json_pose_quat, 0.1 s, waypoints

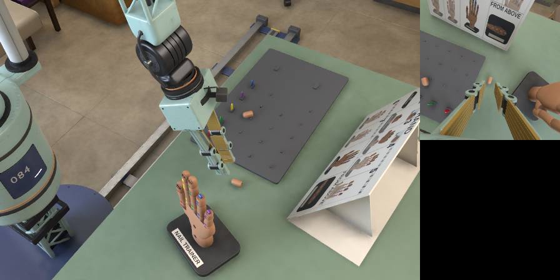R 612 260 87, 35 5 -93, 23 -97 3, 30. Base. Camera 972 -275 968, -37 51 -78, 84 55 -5
{"arm": {"position": [0.612, 0.260, 0.087], "rotation": [0.005, -0.976, -0.119, -0.181], "gripper": 0.030}, "base": [0.000, 0.000, 0.000]}

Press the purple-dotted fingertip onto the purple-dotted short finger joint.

{"arm": {"position": [0.617, 0.266, 0.069], "rotation": [0.005, -0.978, -0.045, -0.206]}, "base": [0.000, -0.001, 0.000]}
